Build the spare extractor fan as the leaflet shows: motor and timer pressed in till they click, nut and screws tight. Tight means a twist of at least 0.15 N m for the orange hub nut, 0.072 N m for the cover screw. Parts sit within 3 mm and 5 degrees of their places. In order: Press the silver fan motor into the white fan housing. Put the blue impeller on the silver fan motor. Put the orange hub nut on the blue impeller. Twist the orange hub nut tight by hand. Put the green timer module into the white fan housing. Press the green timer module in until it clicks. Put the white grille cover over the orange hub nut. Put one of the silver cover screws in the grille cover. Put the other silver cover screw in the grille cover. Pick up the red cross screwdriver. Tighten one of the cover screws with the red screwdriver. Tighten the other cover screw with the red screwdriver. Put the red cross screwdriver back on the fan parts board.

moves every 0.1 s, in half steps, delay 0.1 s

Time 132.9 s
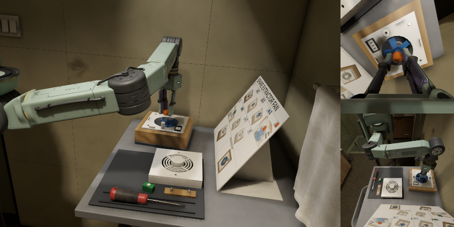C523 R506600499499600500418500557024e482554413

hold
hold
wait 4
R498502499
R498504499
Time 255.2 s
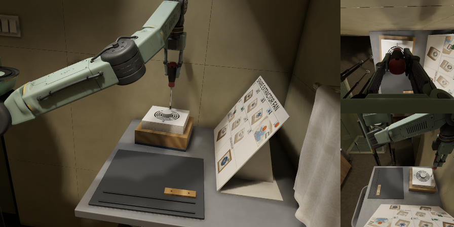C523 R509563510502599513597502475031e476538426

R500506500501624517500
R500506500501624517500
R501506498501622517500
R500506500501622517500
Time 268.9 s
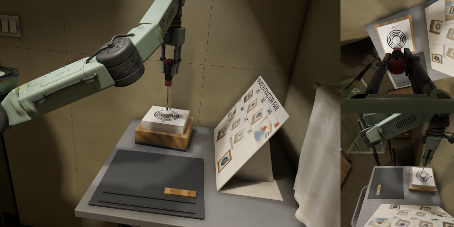C523 R505557492500600504597501476031e476537414

R492502462494382498500e498500470
R492506471496386499500e497498474
R495510482496386499500e499504481
R497514489498384499500e503510488
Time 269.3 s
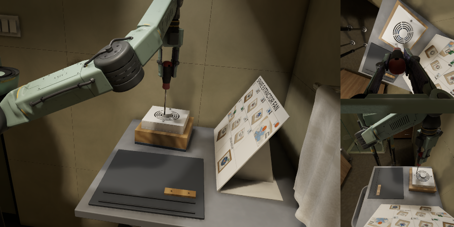C523 R504558485500600501588500547031e476537409

R497512495498386501500e504510495
R499510498499392502500e503508497
R500504500500430500500
R500502500500472500500
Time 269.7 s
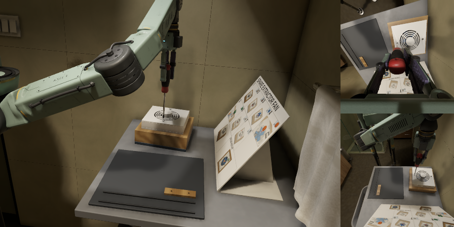C523 R503560484500600500520500598031e477540407

hold
R500500500500500500500
hold
R500498500
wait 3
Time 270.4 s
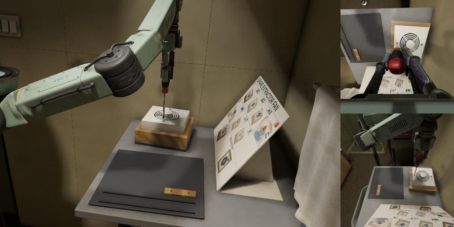C523 R503560484500600500515500599031e477540408

R500506500e497496495
R498510499e496492491
R499512498e495490488
R501510498500506500500e494488490
R500508500500546500500e490484491
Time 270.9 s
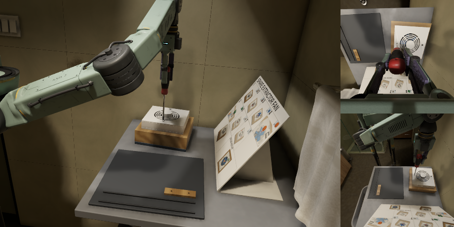C523 R503562484500600500515500599031e476537405

R502506501500588500500
R501506502500612500500
R502504501500618500500e492484498
R502504501500616500500
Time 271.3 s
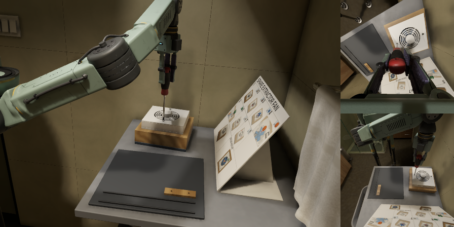C523 R503562484500600500569500573031e473533405

R502504501499618502500
R502504501499618502500
R502504501500618500500e488480499
R502504501500616500500e500498500
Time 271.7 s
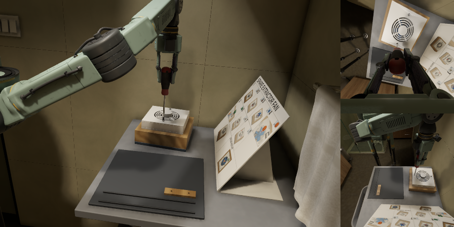C523 R503562484500600500600500498031e471529404

R502504501499618502500e504504501
R502504501499618502500e504506501
R500504500500618500500e500502500
R500504500500618500500e502506499
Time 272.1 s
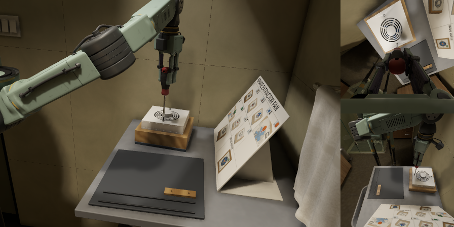C523 R504562484500600500574500432031e471529404

R501504498499616502500e502502501
R501504498499616502500e498496499
R501504498500616500500e501502498
R501504498500618500500e501500498
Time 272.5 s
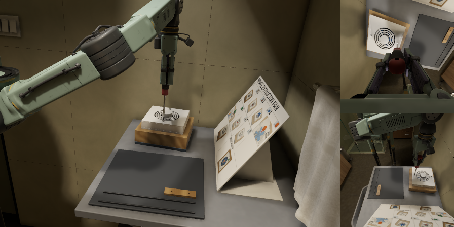C523 R504562483500600500489500401031e471529404

R501504498499618502500e502504501
R500504500499616502500e500500500
R500504500499618502500e504506501
R500504500499618502500
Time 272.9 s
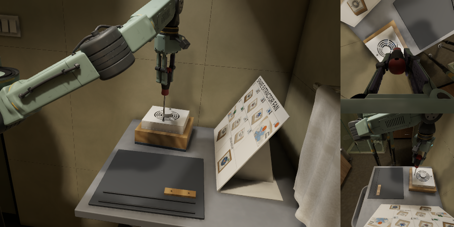C523 R504562483500600500426500433031e471529404

R498504499500610500500
R498504499500572500500
R500504500499530502500
hold
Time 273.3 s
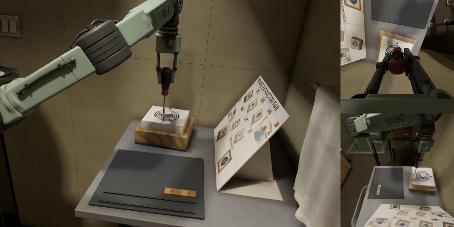C523 R503562483501600500400501497031e469526403

hold
R498498499500492500500
R500492500500478500500e507510504
R500492500500440500500
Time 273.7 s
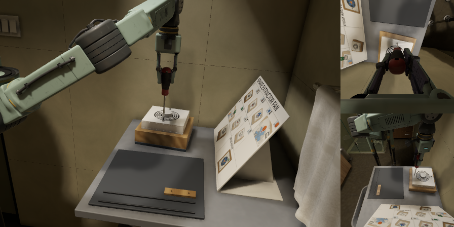C523 R503562483500600500400500498031e469525403

R502498501500402500500
R502500501500384500500
R501500502500376500500
R499500502500378500500
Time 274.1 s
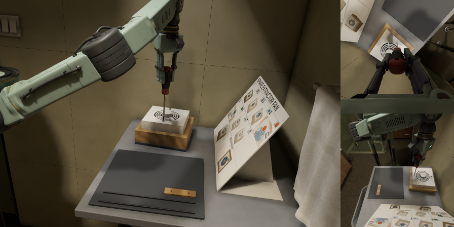C523 R504561483500600500418500443031e472530404

R499500502500380500500
R499500502500380500500
R499500502500376500500
R500500500500376500500e503508503
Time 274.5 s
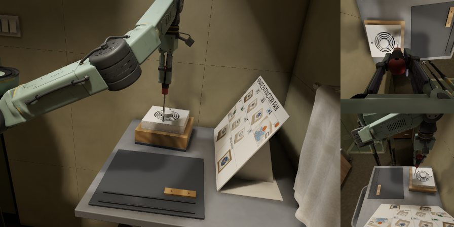C523 R504561484500600500491500400031e475536406

R500500500501378498500
R498498499501378498500e499496498
R498500501500380500500e500498500
R498500501500378500500
